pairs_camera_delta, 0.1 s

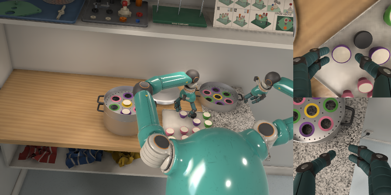R 575 16 1688, -18 46 87, 96 -9 25, 26, tips 0 -22 146, 12 21 147, -12 21 147. L 206 77 1664, -10 79 61, 77 45 -46, 53, tips 0 36 145, 12 -34 146, -12 -35 146. Base. Camera 1097, 10 -79 -61

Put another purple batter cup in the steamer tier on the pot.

R: position x=+0 y=+0 z=+0 thumb thumb_x=+0 thumb_y=+0 thumb_z=+0 index index_x=+0 index_y=+0 index_z=+0 middle middle_x=+0 middle_y=+0 middle_z=+0 | L: position x=-1 y=+5 z=+4 rotation rx=+0.0 ry=+0.0 rz=+0.0 grip=+1 thumb thumb_x=+0 thumb_y=+0 thumb_z=+0 index index_x=+0 index_y=+0 index_z=+0 middle middle_x=+0 middle_y=+0 middle_z=+0 | base forward=+0 left=+0 turn_left=+0.0
